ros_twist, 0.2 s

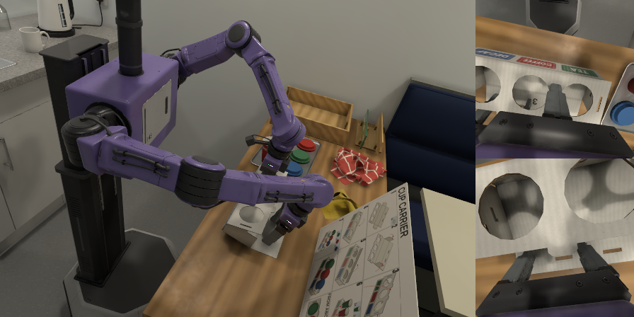R 538 -104 18, -36 5 -93, 13 99 0, 82. L 474 11 93, -16 2 -99, 13 99 0, 0. Base. Camera 473 -804 739, -9 81 -58, 96 22 15

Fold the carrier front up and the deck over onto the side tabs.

right_twist: {linear: {x: 0.000, y: 0.000, z: 0.000}, angular: {x: 0.00, y: 0.00, z: 0.00}}
right_gripper: {position: 0.082}
left_twist: {linear: {x: -0.001, y: 0.001, z: -0.004}, angular: {x: 0.00, y: 0.00, z: 0.00}}
left_gripper: {position: 0.001}
cmd_vel: {linear: {x: 0.000, y: 0.000}, angular: {z: 0.00}}
